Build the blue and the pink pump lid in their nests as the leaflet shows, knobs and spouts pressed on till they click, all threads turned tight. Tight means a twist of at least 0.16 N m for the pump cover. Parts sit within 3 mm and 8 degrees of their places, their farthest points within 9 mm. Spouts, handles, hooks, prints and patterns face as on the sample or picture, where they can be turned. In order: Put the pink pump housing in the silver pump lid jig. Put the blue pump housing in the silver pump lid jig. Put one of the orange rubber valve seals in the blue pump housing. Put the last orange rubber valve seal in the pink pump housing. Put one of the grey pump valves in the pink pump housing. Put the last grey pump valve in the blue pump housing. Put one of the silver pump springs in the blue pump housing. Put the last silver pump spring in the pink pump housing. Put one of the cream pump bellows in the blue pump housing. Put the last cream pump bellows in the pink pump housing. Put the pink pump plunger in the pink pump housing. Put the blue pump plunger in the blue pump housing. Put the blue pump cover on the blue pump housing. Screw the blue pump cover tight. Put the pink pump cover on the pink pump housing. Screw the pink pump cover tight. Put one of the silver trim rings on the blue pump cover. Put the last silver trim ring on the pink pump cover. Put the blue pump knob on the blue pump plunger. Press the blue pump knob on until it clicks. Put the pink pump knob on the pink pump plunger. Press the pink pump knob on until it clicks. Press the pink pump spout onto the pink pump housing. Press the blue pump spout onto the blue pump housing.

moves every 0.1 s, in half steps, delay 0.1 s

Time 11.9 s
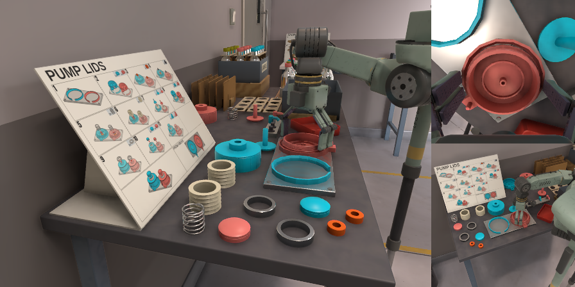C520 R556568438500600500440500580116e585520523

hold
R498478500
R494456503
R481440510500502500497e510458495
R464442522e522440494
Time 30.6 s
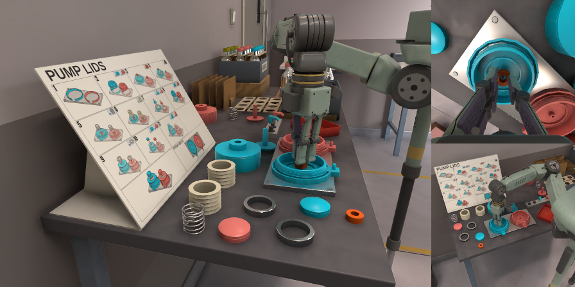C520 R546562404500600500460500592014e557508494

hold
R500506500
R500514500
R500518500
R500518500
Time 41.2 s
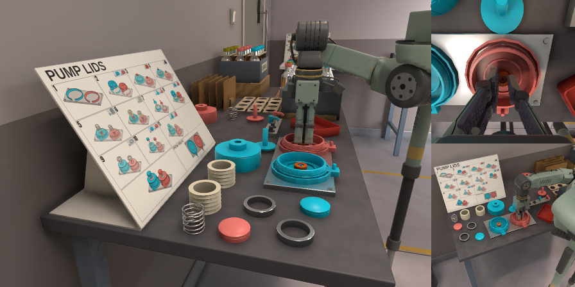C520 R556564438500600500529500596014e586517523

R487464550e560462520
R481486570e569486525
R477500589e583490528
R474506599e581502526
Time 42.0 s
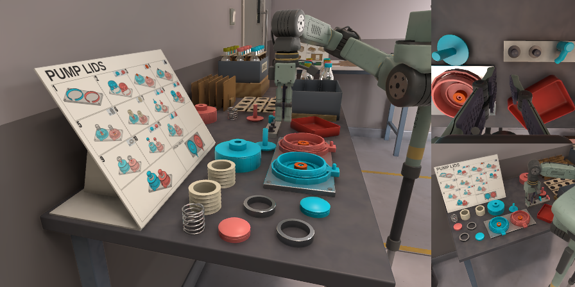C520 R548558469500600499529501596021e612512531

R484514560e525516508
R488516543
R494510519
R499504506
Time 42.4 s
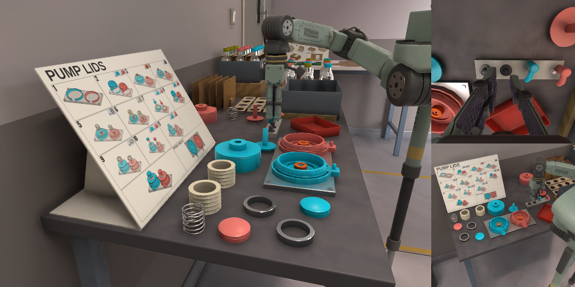C520 R544560483500600500529500596021e619514532

hold
hold
hold
R498514500
R498528500
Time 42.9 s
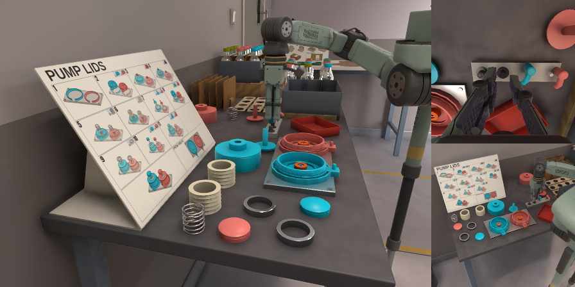C520 R544561483500600500529500596021e619515532

R500534498
R500528498
R500516500
R500506500
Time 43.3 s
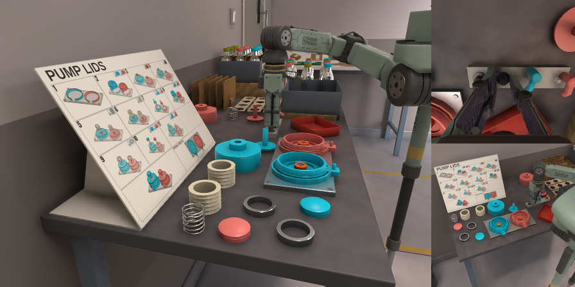C520 R544567483500600500530500596021e619518533

hold
R500500500500500500487
hold
hold
hold
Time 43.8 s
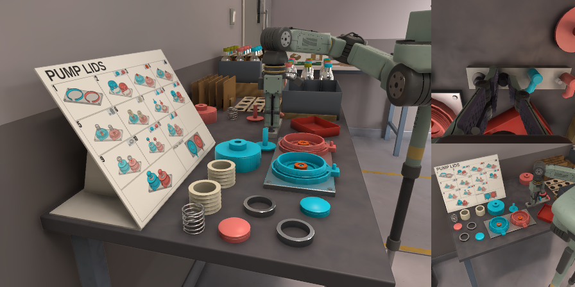C520 R544567483500600500529500596012e619518533

hold
hold
hold
hold
R502480500
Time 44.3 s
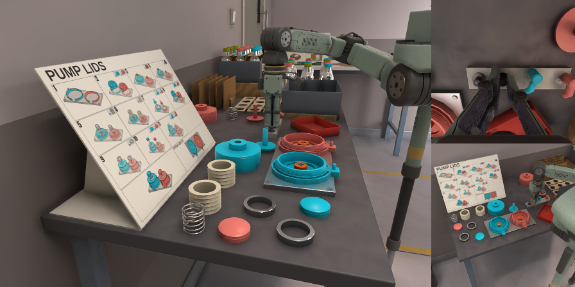C520 R544567483500600500529500596010e619518533

R502460496e497476494
R504448483e495466492
R509450467e489466491
R515466444e481470490
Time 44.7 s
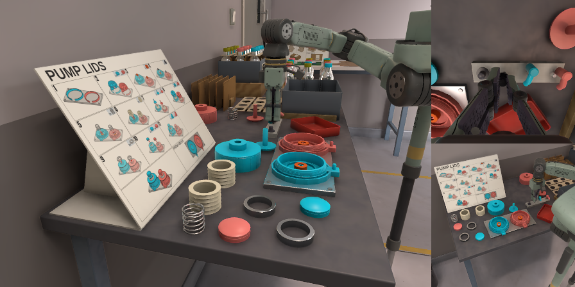C520 R544561482500600500529500596010e618514532

R521480426e471474489
R525490409e460472486
R527494403e454466480
R528494397
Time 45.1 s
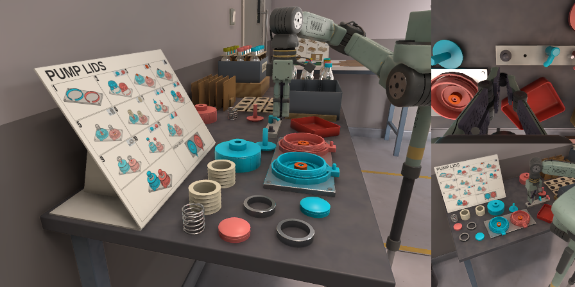C520 R548555468500600501529500596010e613508530

R526494401
R523496411
R521500424e441488474
R516506440e442512482
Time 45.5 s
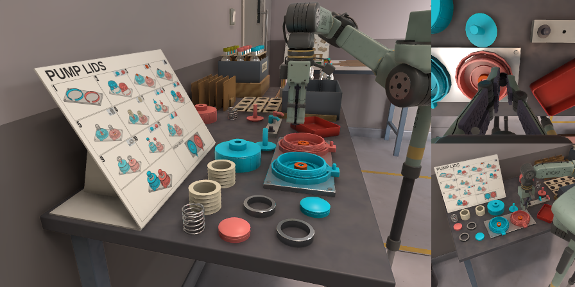C520 R554554448500600501529499596010e601501524

R512510459e455518488
R506508479e477510494
hold
R500502498
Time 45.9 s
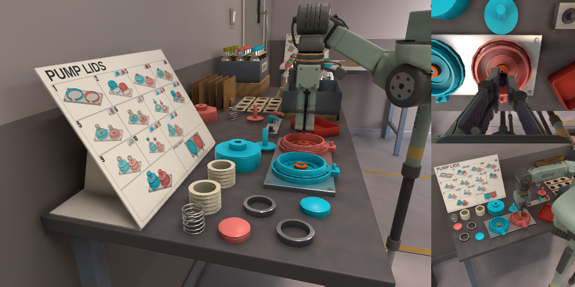C520 R556555439500600500530500596010e592502521

hold
R500502500
R500514500
R500530500
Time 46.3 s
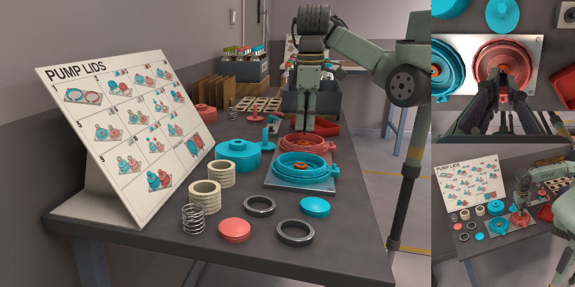C520 R557556438500600500529500596010e592502521

R498532500
R500524500
R500518500
R500518500
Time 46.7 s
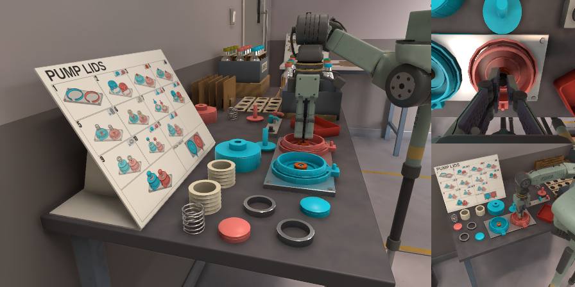C520 R556561438500600500529500596010e591505522

R500512500
hold
hold
hold
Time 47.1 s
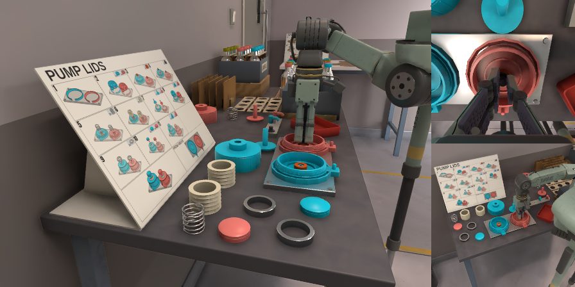C520 R556564438500600500529500596010e591506522

R500500502500500500510
hold
R500500500
hold
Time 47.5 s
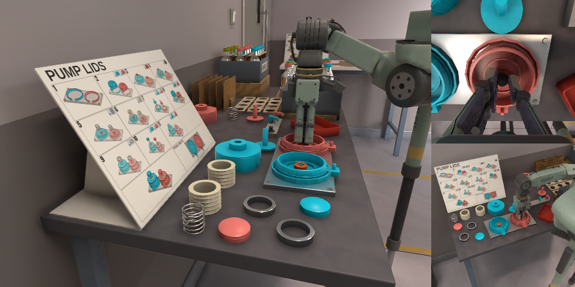C520 R556564439500600500529500596020e591506522

hold
hold
R498478502
R497458506500500500505
R492450519
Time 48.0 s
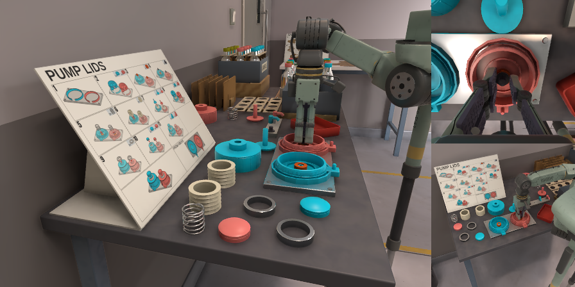C520 R556562438500600500529500596020e591505522

R485460534e529494511
R475480557e538510518
R467498578e545526526
R461512590e547538530
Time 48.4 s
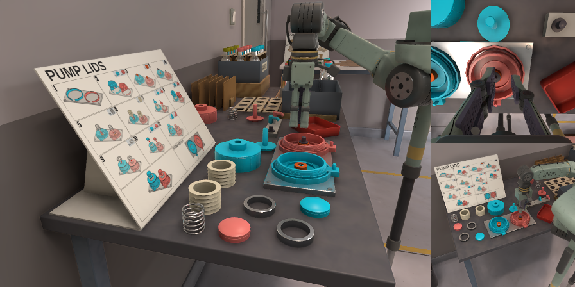C520 R553554445500600500529500596025e597505524

R457518597e547540528
R461518592e540532520
R466518582
R474518563
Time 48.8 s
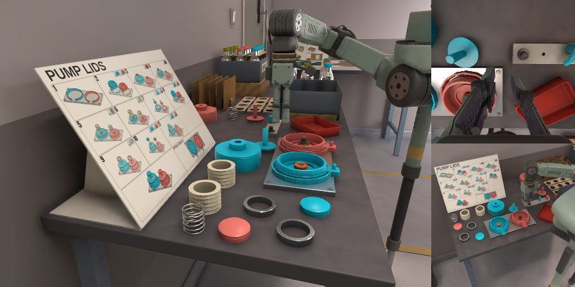C520 R545557464500600499529501596025e606512529

R482520540
R490514519
hold
hold
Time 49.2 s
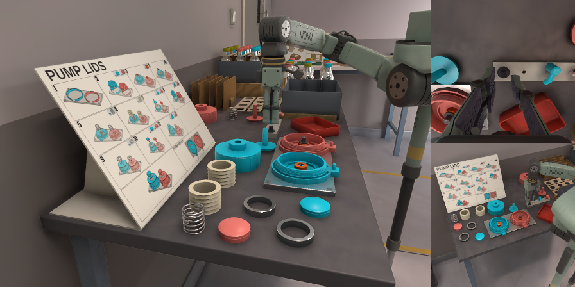C520 R541561474500600500529500596025e609517531

hold
hold
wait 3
R500514500
R500528500
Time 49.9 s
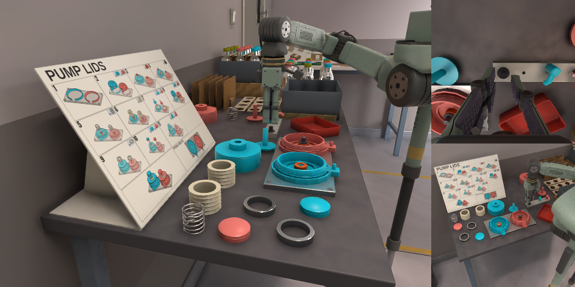C520 R541561474500600500529500596025e609516531

R500532500
R502528500
R502516500
R500506500
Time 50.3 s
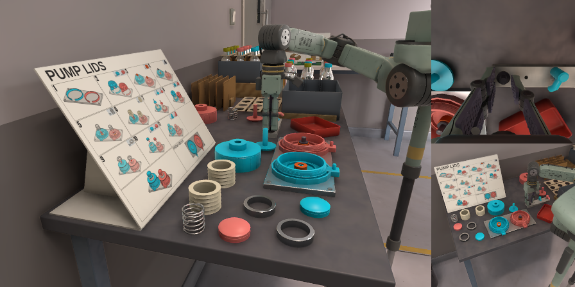C520 R541567474500600500529500596025e609520532

hold
R500500498500500500483
hold
R500500500
hold
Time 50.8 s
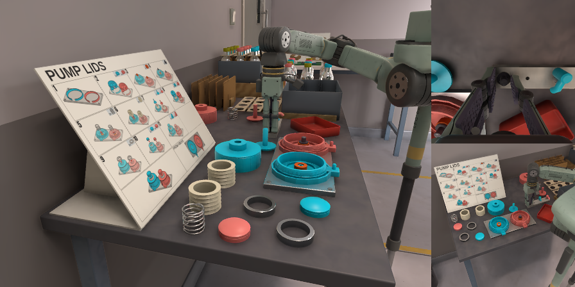C520 R541567473500600500529500596021e609520532

hold
hold
hold
hold
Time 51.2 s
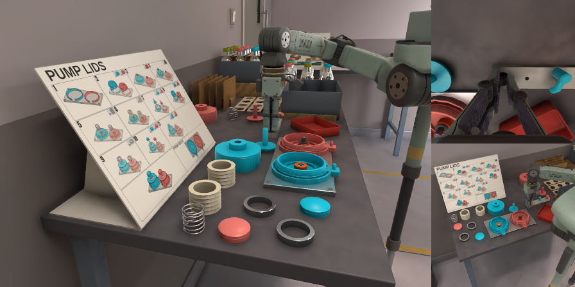C520 R541567474500600500529500596010e609520532

hold
hold
R500480498
R499458494e498476496
R500448482e489466491
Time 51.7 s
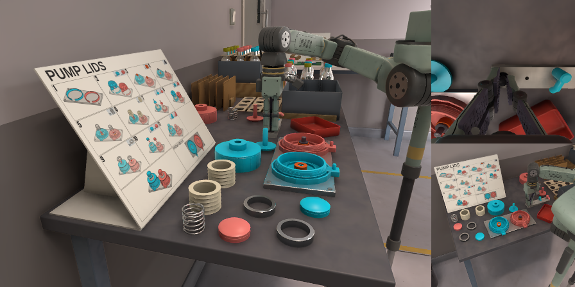C520 R541566474500600500529500596010e609520532

R503452466e479462486
R504466441
R506480419
R506492401
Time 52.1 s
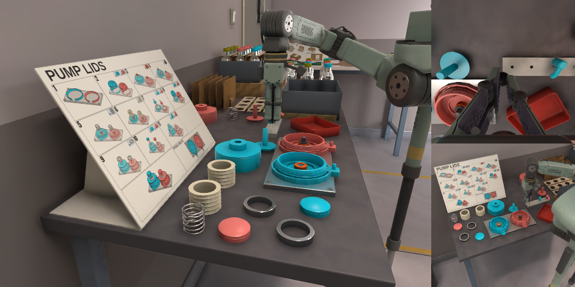C520 R542557467500600500530500596010e605512529

R506496397e430468465
R508496393e427464457
R510496393e427464449
R508498393e426468445
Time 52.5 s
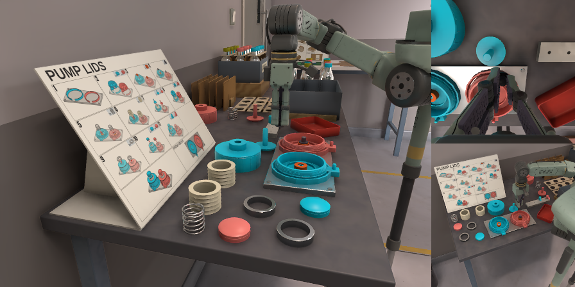C520 R543555446500600501529499596010e590506522

R506496395e424476439
R508496395e413500434
R508496395e415506428
R506498403e431494428
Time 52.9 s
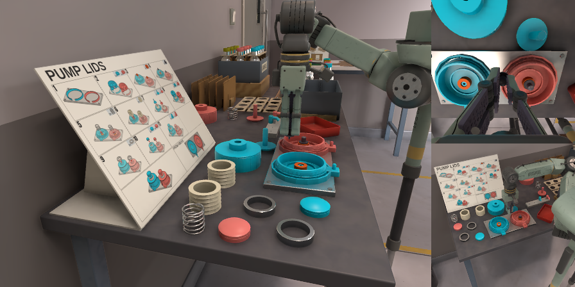C520 R545554424500600501530499596010e574501509

R506500417e441500433
R504506439e449522451
R502512460e463526468
R500510480
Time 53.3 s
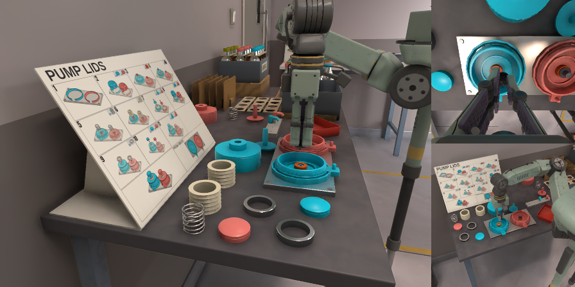C520 R546554406500600501530499596010e560502495

R501502492
hold
R500500500
hold
hold
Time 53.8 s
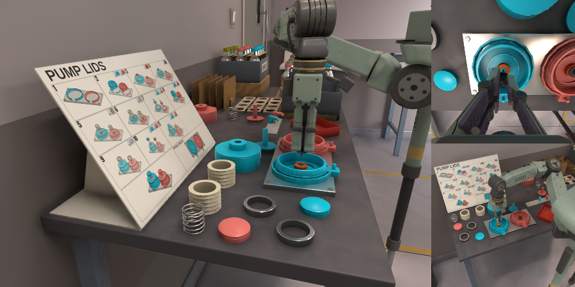C520 R546556404500600500530500596010e558504493

R500516502
R500530502
R500532500
R500524500
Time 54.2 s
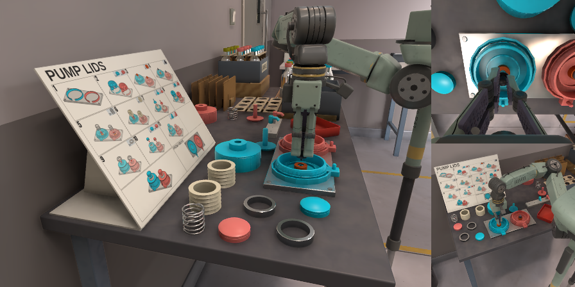C520 R546560404500600500529500596010e557505493

R500520500
R500518500
hold
hold
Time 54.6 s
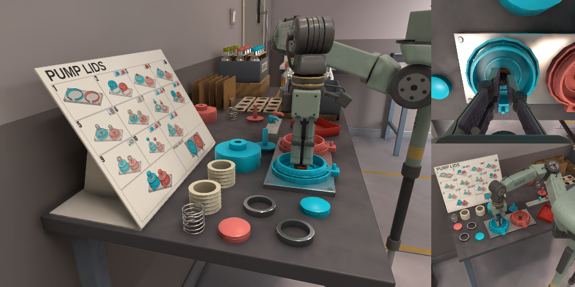C520 R546564404500600500529500596010e557507494

hold
R500500500500500500510
hold
hold
hold
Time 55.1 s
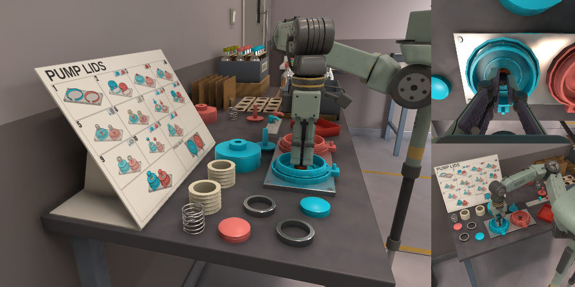C520 R546564404500600500529500596013e557508494

hold
hold
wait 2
R498480500
R496458496500502500534
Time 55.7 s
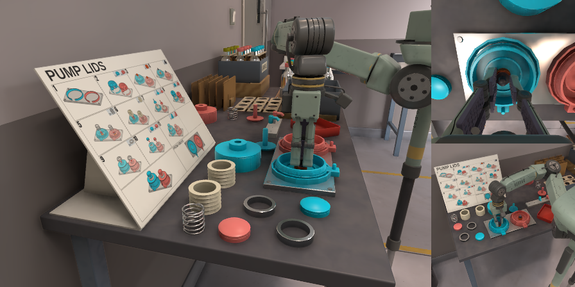C520 R546564404500600500529500596020e557508494

R485448487500504500500
R471456475500510500500
R452474459500516500500e483474453
R434490446500522500500
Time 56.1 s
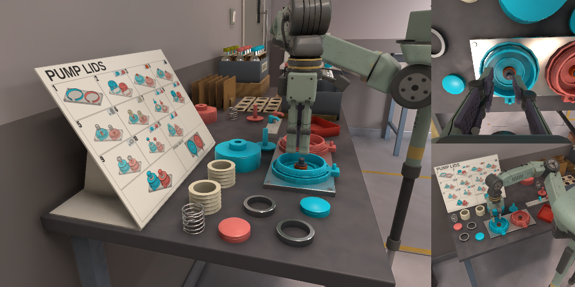C520 R542554400500600500534500594034e556504490

R419500436500526500500
R415504432500528500500
R415506430500528502500
R413506428500528502500e471500414
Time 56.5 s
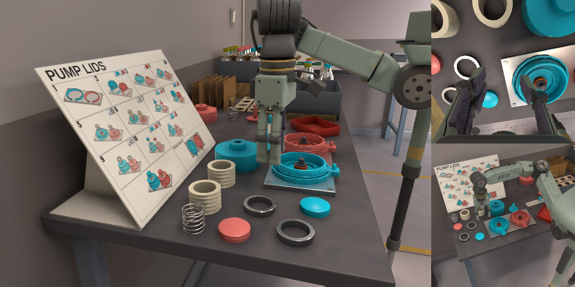C520 R526554387501600500551499586054e550502476

R413508428498530502500
R413508428498530502500
R413508428498530502500
R413506430500528504500
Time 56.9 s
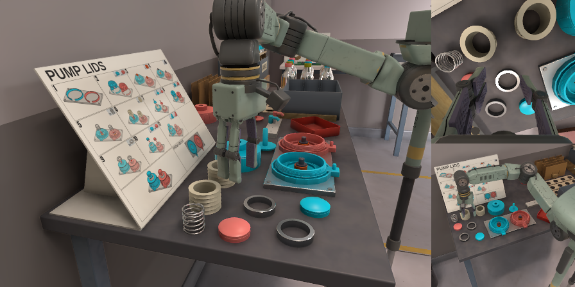C520 R508555373501600500567499574054e544503458

R421508435500526504500e494514400
R430510443500522502500e501516407
R446512457498518502500e501516428
R463516471498512502500
